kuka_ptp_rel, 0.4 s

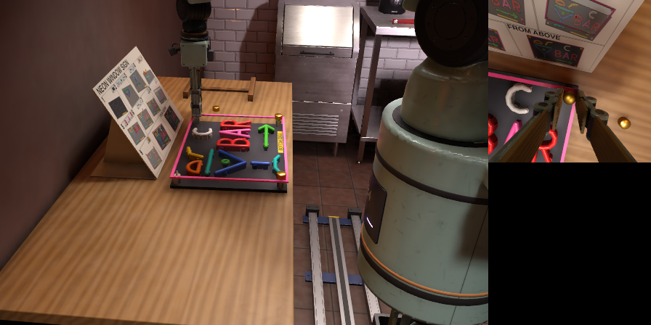R joints 52 67 77 0 36 -57, 608 -729 69, 0 0 -100, 9 -100 0, 26. Torso joints 319. Base. Camera 330 779 694, 6 -87 -48, -100 -8 2

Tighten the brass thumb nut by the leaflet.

PTP_REL {A1 -0.04, A2 0.13, A3 -0.36, A4 -0.18, A5 0.57, A6 35.02}
GRIP(13.5)
